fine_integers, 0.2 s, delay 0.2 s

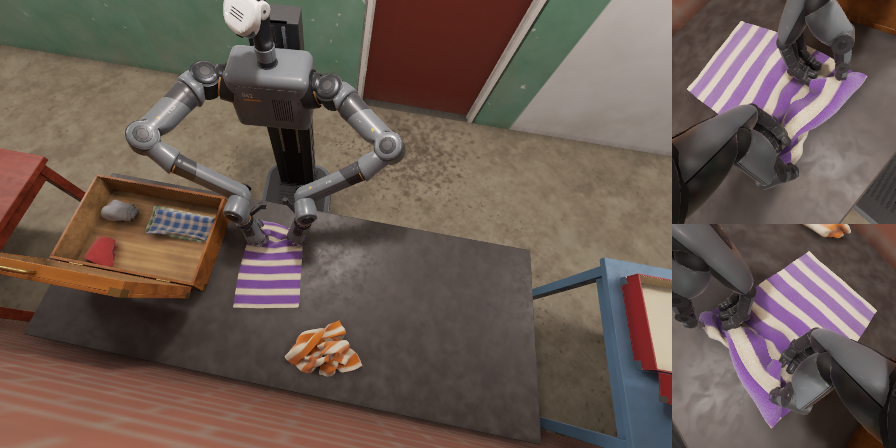R 479 -21 796, -48 3 -87, 84 29 -46, 34, tips 17 22 123, 26 72 125, 6 72 125, -15 70 122. L 456 119 791, -49 3 -87, -81 37 46, 28, tips 17 -22 124, 25 -68 124, 6 -66 122, -15 -69 121. Base. Camera 930 286 1999, -39 -1 -92, -9 100 3
47891,-2129,79574,-16141,-21553,3819,3392,1714,2180,12349,2581,7197,12456,560,7246,12469,-1462,6992,12167,45636,11887,79090,15137,-22432,-4265,2849,1686,-2185,12377,2541,-6761,12399,560,-6607,12235,-1460,-6948,12082,0,0,0

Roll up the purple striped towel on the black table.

48324,-2058,80254,-15969,-21302,4063,3646,1682,2073,12335,2626,7352,12461,560,7313,12494,-1542,7370,12074,46092,11803,79444,14962,-22195,-4459,4596,1686,-1985,12377,2641,-8161,12299,560,-8349,12530,-1560,-7648,12082,-1,0,-2
